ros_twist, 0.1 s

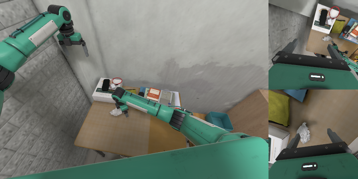R 552 6 111, 3 -8 -100, -95 -31 0, 100. L 773 248 473, 1 1 -100, -20 -98 -1, 110. Base. Head -8 50. Camera 133 -10 858, 63 -9 -77, -15 -99 0

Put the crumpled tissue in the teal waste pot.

right_twist: {linear: {x: 0.133, y: 0.154, z: -0.015}, angular: {x: 0.15, y: 0.07, z: -0.37}}
right_gripper: {position: 0.100}
left_twist: {linear: {x: 0.000, y: 0.000, z: 0.000}, angular: {x: 0.00, y: 0.00, z: 0.00}}
left_gripper: {position: 0.110}
cmd_vel: {linear: {x: 0.000, y: 0.000}, angular: {z: 0.00}}
head: {pan: 0.00, tilt: 0.00}
